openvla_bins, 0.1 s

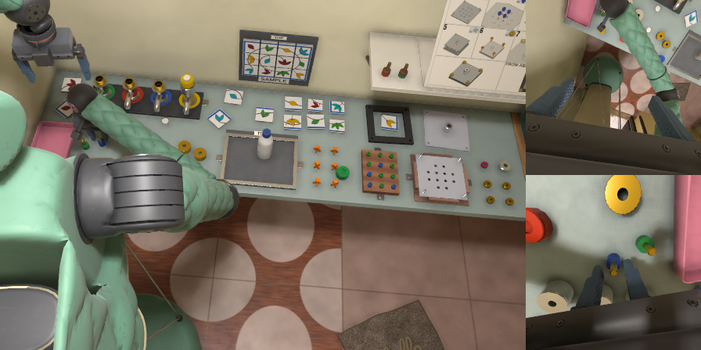R -542 -126 1579, -6 48 88, -100 -9 -2, 30. L -456 -225 1065, -6 48 88, 99 -6 10, 110. Camera 2200, 6 -48 -88

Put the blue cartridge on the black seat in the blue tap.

128 130 130 128 128 128 70 128 128 128 128 128 128 255
